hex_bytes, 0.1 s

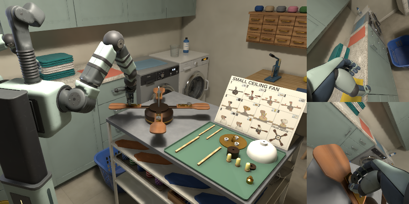R -157 594 1289, 1 100 0, -16 0 99, 19, tips 11 21 104, 18 54 105, 3 51 106, -10 46 102. L -740 429 1390, 0 100 0, -11 0 -99, 48, tips 13 -9 104, 17 -70 106, 4 -70 105, -10 -71 103. Base. Camera 712, -1 42 91, 100 1 0

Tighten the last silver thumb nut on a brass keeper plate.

7FA7FD8027FB801A5CF2C80080080080080080080080080080080080080080080080080080066F800800800800800800800800800800800800800800800
